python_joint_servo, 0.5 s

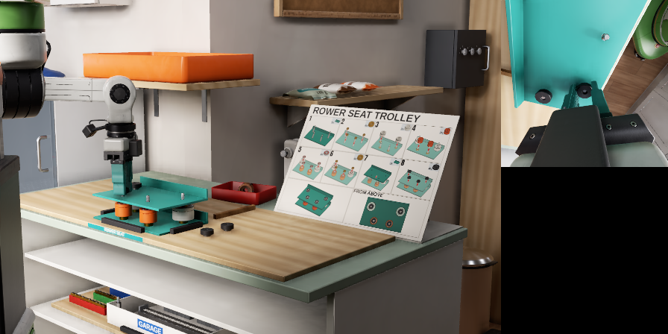R joints -31 87 94 115 -86 -87 24, 674 -174 92, 0 0 -100, -95 32 0, 27. Torso joints 433. Base. Camera -1092 -309 449, 98 -9 -17, -9 -100 0
arm.servo_j([-0.533, 1.522, 1.641, 1.999, -1.498, -1.525, 0.423])
arm.gripper.move(0.027)
torso.move(0.433)
base.move(0.000, 0.000, 0.000)

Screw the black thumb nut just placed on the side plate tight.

arm.servo_j([-0.529, 1.535, 1.672, 1.992, -1.500, -1.493, 1.570])
arm.gripper.move(0.014)
torso.move(0.440)
